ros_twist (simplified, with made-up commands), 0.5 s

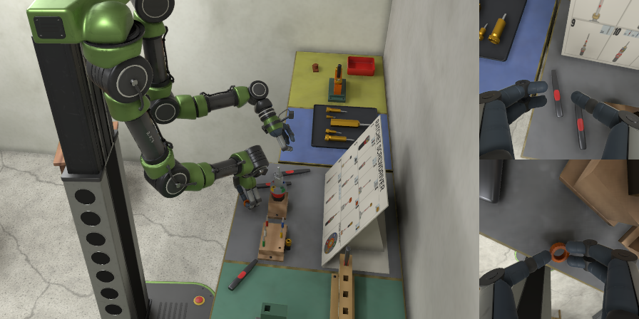R 366 93 867, 6 -9 -99, 57 -81 11, 20, tips 0 -19 129, 12 17 130, -12 18 131. L 522 280 983, 58 0 -82, 0 -100 0, 32, tips 0 25 130, 12 -24 131, -12 -24 131. Base. Camera 424 -1361 2223, -4 78 -62, 100 4 -2

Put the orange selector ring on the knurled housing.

right_twist: {linear: {x: 0.002, y: -0.003, z: 0.054}, angular: {x: 0.11, y: -0.13, z: -0.07}}
right_gripper: {position: 0.017}
right_thumb: {thumb_x: 0.000, thumb_y: 0.000, thumb_z: 0.000}
right_index: {index_x: 0.000, index_y: 0.000, index_z: 0.000}
right_middle: {middle_x: 0.000, middle_y: 0.000, middle_z: 0.000}
left_twist: {linear: {x: 0.000, y: 0.000, z: 0.000}, angular: {x: 0.00, y: 0.00, z: 0.00}}
left_gripper: {position: 0.032}
left_thumb: {thumb_x: 0.000, thumb_y: 0.000, thumb_z: 0.000}
left_index: {index_x: 0.000, index_y: 0.000, index_z: 0.000}
left_middle: {middle_x: 0.000, middle_y: 0.000, middle_z: 0.000}
cmd_vel: {linear: {x: 0.000, y: 0.000}, angular: {z: 0.000}}
